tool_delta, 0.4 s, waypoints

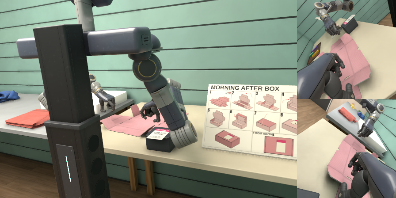R -30 454 1278, -10 99 8, -79 -12 60, 28, tips 16 17 107, 16 76 107, 6 44 74, -10 40 66, -21 39 60. L -278 452 1482, 12 99 -6, -82 13 56, 28, tips 16 -17 107, 16 -77 107, 6 -44 74, -10 -40 66, -21 -39 60. Base. Camera 532, -2 25 97, 100 8 0

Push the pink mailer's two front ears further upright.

R499499502500501499501t500500500i500500500m500500499r500500500l500500499 L515505506499503504501t500500500i500500500m500500500l500500500 B500500500
